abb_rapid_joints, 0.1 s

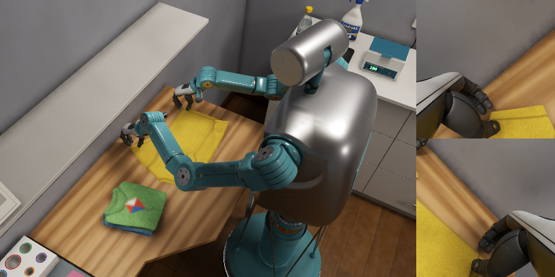R joints 40 16 -33 85 14 -71 28, 588 -158 30, -1 0 -100, 100 7 -1, 22, tips 15 28 124, 21 65 125, 4 65 125. L joints 54 8 -44 60 12 -65 41, 650 116 31, -1 0 -100, -100 -7 1, 23, tips 15 -28 124, 21 -66 125, 4 -66 125. Torso joints 303. Base. Camera -48 888 1272, 28 -58 -76, -88 -48 4
T_ROB_R: MoveAbsJ [39.5,16.3,-33.5,84.6,13.7,-71.2,27.7], vmax, fine, tool0;
T_ROB_R: g_MoveTo 22.0;
T_ROB_R: Set_thumb [14.9,28.1,124.1];
T_ROB_R: Set_index [20.9,65.0,125.4];
T_ROB_R: Set_middle [4.1,65.1,125.0];
T_ROB_L: MoveAbsJ [54.5,7.5,-44.3,60.3,12.2,-64.8,41.2], vmax, fine, tool0;
T_ROB_L: g_MoveTo 22.6;
T_ROB_L: Set_thumb [15.1,-28.0,124.4];
T_ROB_L: Set_index [20.9,-65.7,125.0];
T_ROB_L: Set_middle [4.4,-65.6,125.1];
Set_torso [303.0];
Set_base [0.0,0.0,0.0];

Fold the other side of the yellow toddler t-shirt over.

T_ROB_R: MoveAbsJ [38.9,16.0,-33.6,83.3,13.2,-69.4,27.8], vmax, fine, tool0;
T_ROB_R: g_MoveTo 22.2;
T_ROB_R: Set_thumb [15.5,27.2,124.5];
T_ROB_R: Set_index [20.9,66.1,125.7];
T_ROB_R: Set_middle [4.1,65.0,125.8];
T_ROB_L: MoveAbsJ [54.4,6.8,-44.5,57.8,11.7,-62.7,41.2], vmax, fine, tool0;
T_ROB_L: g_MoveTo 22.8;
T_ROB_L: Set_thumb [15.1,-27.7,124.8];
T_ROB_L: Set_index [20.8,-65.2,125.5];
T_ROB_L: Set_middle [4.3,-65.5,125.2];
Set_base [-0.3,0.0,0.0];
